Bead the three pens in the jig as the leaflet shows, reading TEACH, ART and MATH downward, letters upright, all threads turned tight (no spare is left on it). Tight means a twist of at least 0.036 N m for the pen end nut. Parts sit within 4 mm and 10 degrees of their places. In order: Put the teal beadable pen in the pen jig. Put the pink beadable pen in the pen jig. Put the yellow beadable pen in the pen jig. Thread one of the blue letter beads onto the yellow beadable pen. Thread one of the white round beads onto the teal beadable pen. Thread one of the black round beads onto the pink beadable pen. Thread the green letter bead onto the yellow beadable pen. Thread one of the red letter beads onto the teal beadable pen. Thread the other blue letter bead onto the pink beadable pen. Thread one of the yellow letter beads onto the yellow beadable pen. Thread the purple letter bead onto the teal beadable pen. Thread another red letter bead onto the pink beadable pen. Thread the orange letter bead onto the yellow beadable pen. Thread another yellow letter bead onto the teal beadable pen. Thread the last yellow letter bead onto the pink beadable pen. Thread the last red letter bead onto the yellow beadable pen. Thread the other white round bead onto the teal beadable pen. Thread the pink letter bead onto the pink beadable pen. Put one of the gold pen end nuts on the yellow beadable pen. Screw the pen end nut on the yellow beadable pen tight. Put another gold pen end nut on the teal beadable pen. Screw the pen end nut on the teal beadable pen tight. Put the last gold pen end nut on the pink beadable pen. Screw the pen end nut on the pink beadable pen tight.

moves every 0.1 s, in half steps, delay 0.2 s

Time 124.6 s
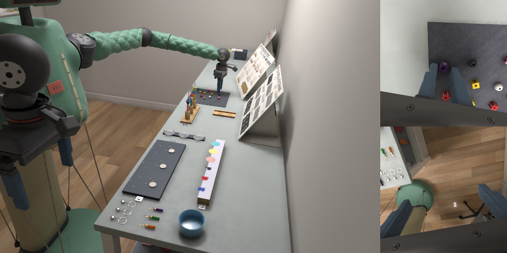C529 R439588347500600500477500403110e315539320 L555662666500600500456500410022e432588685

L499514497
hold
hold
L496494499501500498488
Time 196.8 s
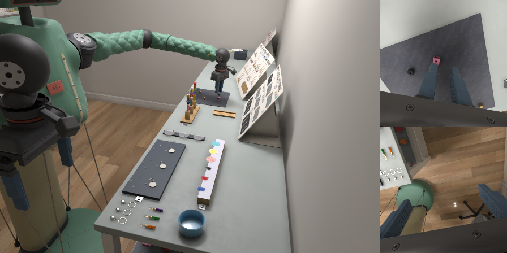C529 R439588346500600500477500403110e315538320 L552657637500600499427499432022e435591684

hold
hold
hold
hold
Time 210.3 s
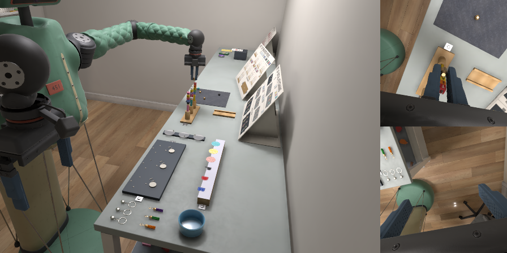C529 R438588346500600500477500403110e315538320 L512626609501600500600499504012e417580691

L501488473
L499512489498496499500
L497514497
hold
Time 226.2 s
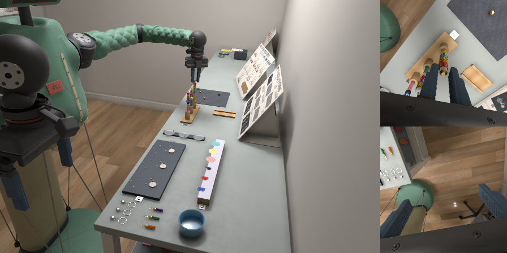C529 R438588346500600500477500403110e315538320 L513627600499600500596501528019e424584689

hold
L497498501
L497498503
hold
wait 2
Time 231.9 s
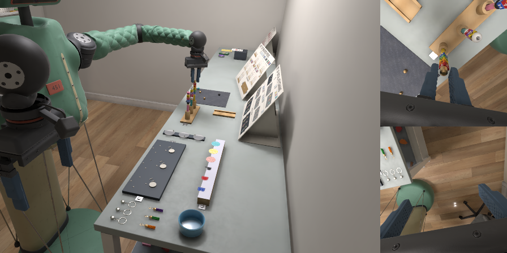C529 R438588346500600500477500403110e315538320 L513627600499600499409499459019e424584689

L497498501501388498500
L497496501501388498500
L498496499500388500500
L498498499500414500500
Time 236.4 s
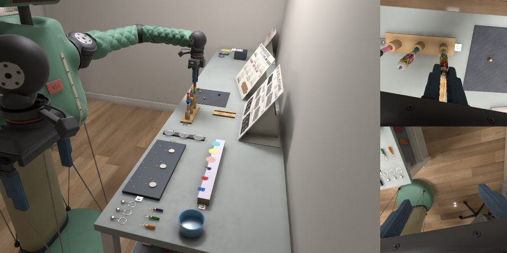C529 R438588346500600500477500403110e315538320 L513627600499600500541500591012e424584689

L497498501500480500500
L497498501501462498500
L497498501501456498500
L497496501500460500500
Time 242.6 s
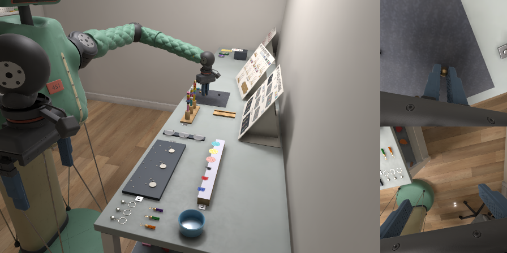C529 R438588346500600500477500403110e315538320 L530656634500600500423500436012e418582691

L484428467500426500500
L483438464500426500500
L482444460500424500500
L483450458498426499500
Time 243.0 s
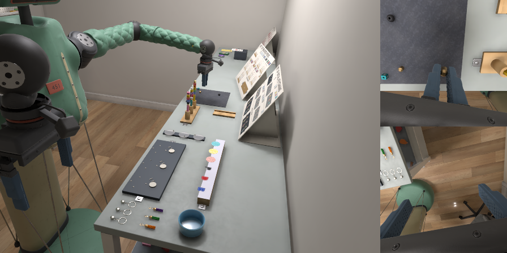C529 R438588346500600500477500403110e315538320 L527639628501600500467501406012e417580691

L481454456498424499500
L479458455499424502500
L478460452499424502500
L476464452500426500500
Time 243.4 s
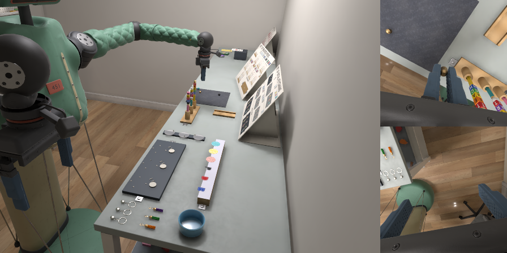C529 R438588346500600500477500403110e315538320 L524629619501600500524500403012e420582690

L476466447500424500500e528512493
L476470445500426500500e532512492
L475472443500426500500
L473474438498426499500
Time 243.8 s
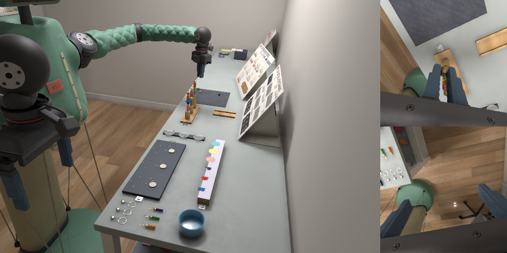C529 R438588346500600500477500403110e315537320 L519623609500600500567500426012e423583689

L470478433497426501500
L468482426499426502500
L469490430500438500500
L474500440500452500500
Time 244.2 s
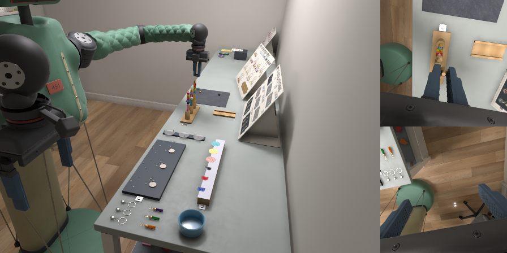C529 R438588346500600500477500403110e315537320 L513617594500600500598500480012e432587685

L481514462500470500500
L491522484498486499500
L497516497
L497504501
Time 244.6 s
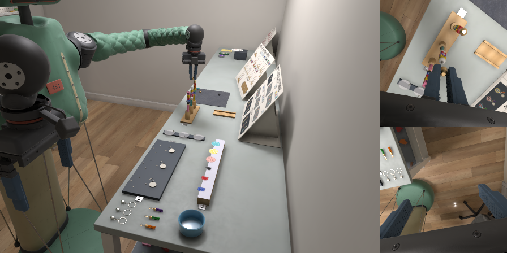C529 R439588346500600500477500403110e315538320 L509619583500600501599499511012e437590683

hold
hold
hold
hold
hold
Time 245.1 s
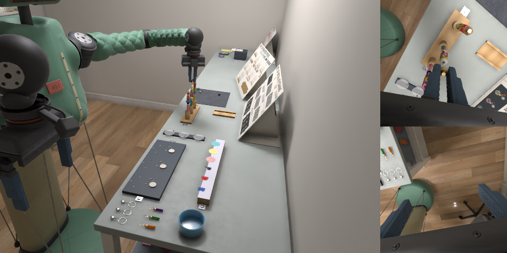C529 R438588346500600500477500403110e315538320 L509620582501600500599499512012e436590683

L499500504
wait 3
L497500501
L498502499
L498506499
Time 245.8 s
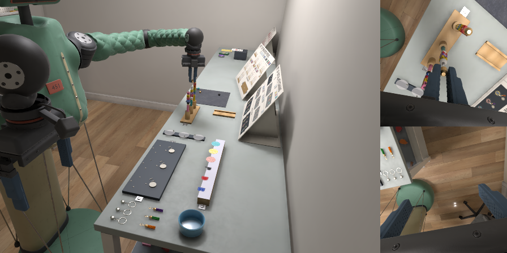C529 R438588346500600500477500403110e315538320 L509621583501600500599499512012e436590683

L498508499499500502500
L497506501
L497506501
L497506501
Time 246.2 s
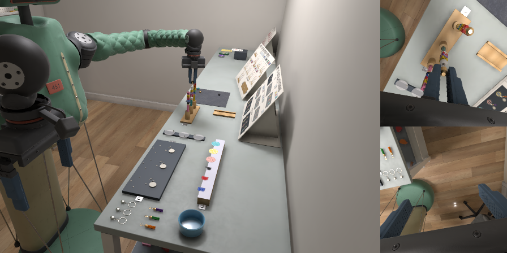C529 R438588346500600500477500403110e315538320 L509623582500600500599500512012e436591683

L498506499
L498506499
L497508501
L499508502
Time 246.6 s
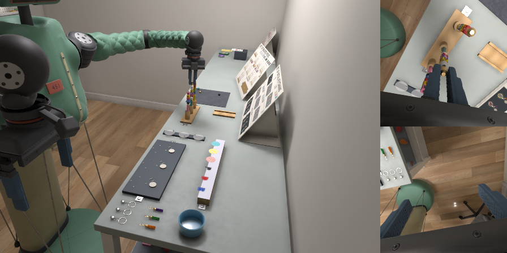C529 R438588346500600500477500403110e315538320 L509624582500600500599500512012e436591683

L499506502
L497504501
L497504501
L497504501
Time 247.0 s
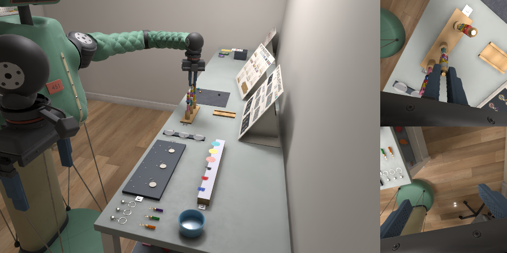C529 R438588346500600500477500403110e315538320 L509626582500600500599500512012e436591683

hold
L497498501
hold
hold
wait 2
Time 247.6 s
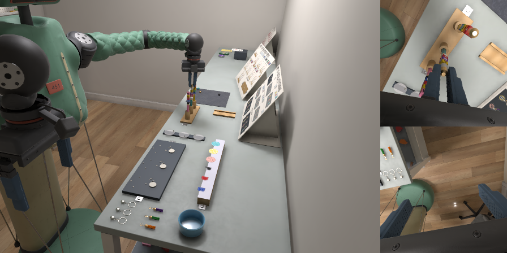C529 R438588346500600500477500403110e315538320 L509627583500600500599500512012e435591684

hold
L498498499500546500500
L498498499500592500500
L499498502500608500500
L499498502500610500500
L497498501500610500500
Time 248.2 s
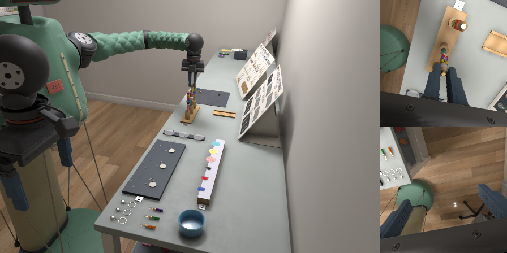C529 R438588346500600500477500403110e315538320 L509627582499600500595500468012e436592683

L497498501499612497500
L497498501499612497500
L497498501500612500500
L498498499500610500500e511502493
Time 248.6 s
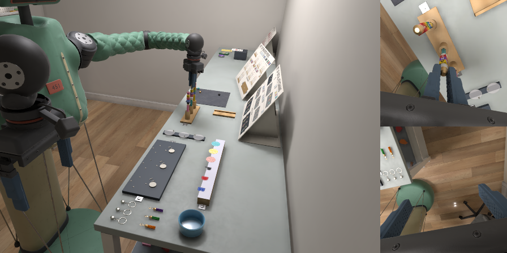C529 R438588346500600500477500403110e315538320 L509627583500600500540500408012e436592683

L500498500500610500500
L497498501498610499500
L497498501498610499500
L497498501500612500500
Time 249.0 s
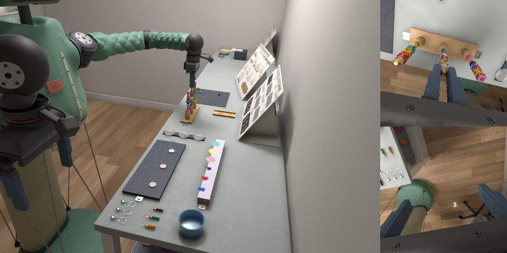C529 R438588346500600500477500403110e315537320 L509627582500600500459500409012e436592683

L497498501500612500500
L498498499498610499500
L498498499500610500500
L499498502500610500500e508502496
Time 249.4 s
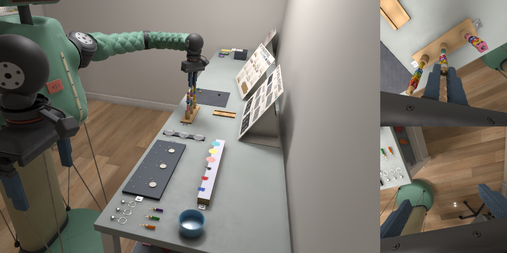C529 R438588346500600500477500403110e315537320 L509627583500600500405500470012e436592683

L499498502500610500500
L497498501500612500500
L497498501500612500500
L497498501498612499500
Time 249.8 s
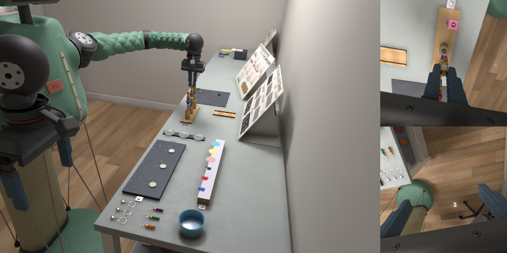C529 R438588346500600500477500403110e315537320 L509627583500600500408500540012e436592683

L497498501500612500500
L497498501500612500500
L500498500500612500500
L500498500500612500500e510500495
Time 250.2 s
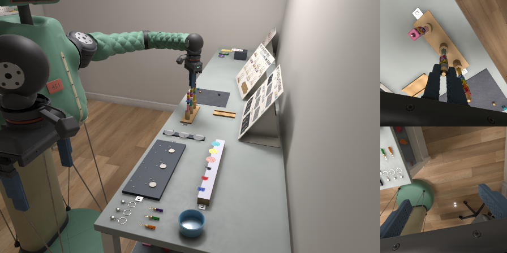C529 R438588346500600500477500403110e315537320 L509627583500600500479500598012e436592683

L497498501500604500510
L497498501498564499507
L497496501500522500500
L497496501500504500500
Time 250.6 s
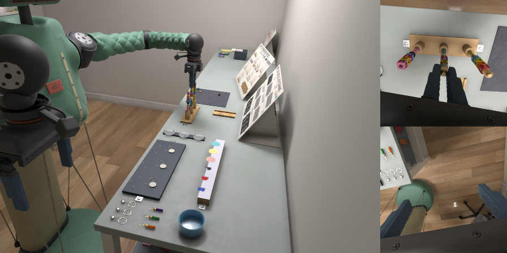C529 R438588346500600500477500403110e315538320 L509627582500600500553500585012e436592683

L497498501500492500500
L497498501500452500500
L500498500500412500500
L499498502500396500500
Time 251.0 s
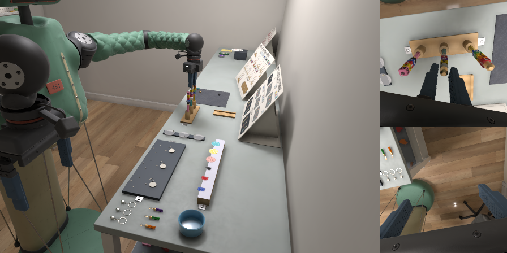C529 R438588346500600500477500403110e315538320 L509627583499600500555500584019e436592683

L497498501500388500500
L497498501500388500500
L497498501500388500500
L497498501500390500500
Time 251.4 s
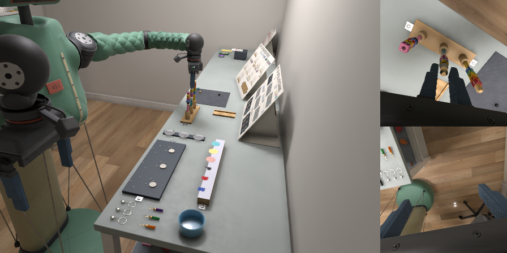C529 R438588346500600500477500403110e315538320 L509627583499600500485500599019e436592683

L497498501500388500500
L498498499500388500500e508500496
L498498499500390500500
L497496501502390501500
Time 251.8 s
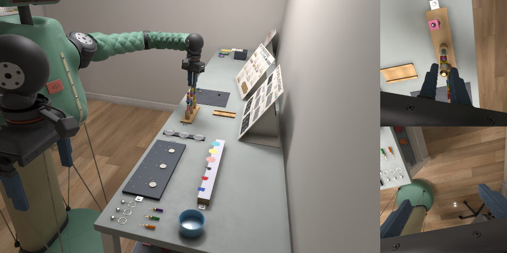C529 R438588346500600500477500403110e315538320 L509627583499600500416500555019e436592683

L499496502502388501500
L499498502501386498500
L497498501501390498500
L497498501500390500500
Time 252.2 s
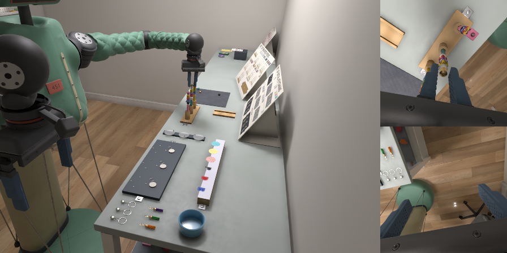C529 R438588346500600500477500403110e315538320 L509627582499600500403499475019e436592683

L497498501500388500500
L497498501500388500500
L497498501500388500500e508502494
L497498501500388500500
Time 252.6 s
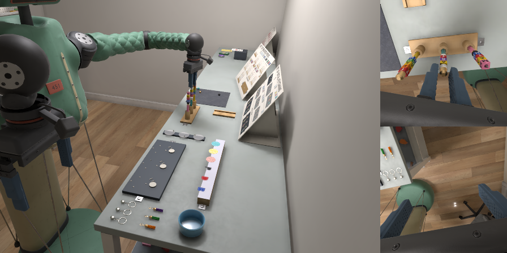C529 R438588346500600500477500403110e315538320 L509627583500600500454500411019e436592683

L497498501500390500500
L497498501500388500500
L498498499500392500500
L498498499500390500500e511498493
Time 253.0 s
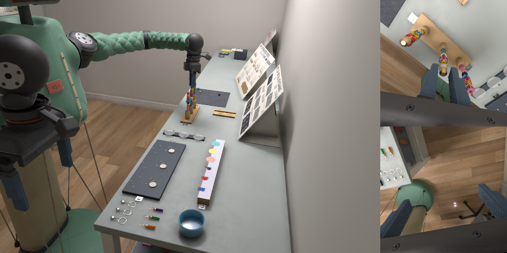C529 R438588346500600500477500403110e315537320 L509627583500600500536500407019e436592683

L499498502502388501500
L499496502502388501500
L497498501500396500500
L497498501500436500500
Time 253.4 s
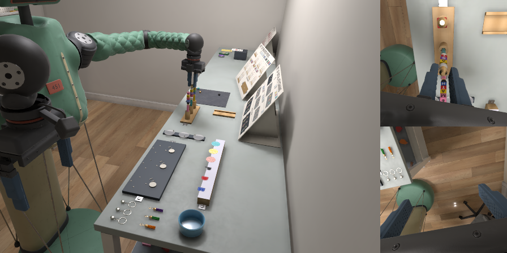C529 R438588346500600500477500403110e315538320 L509627582499600500596501473019e436592683

L497498501500478500500
hold
hold
L497498501500500500494
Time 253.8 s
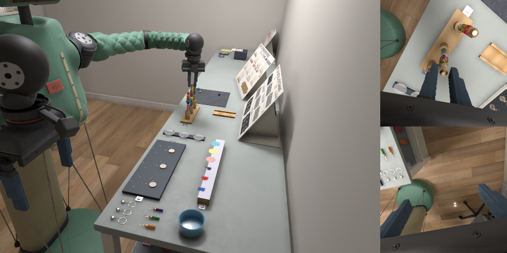C529 R438588346500600500477500403110e315538320 L509627582499600500599501512019e436592683

hold
L497498501500500500495
hold
L499496502500508500496
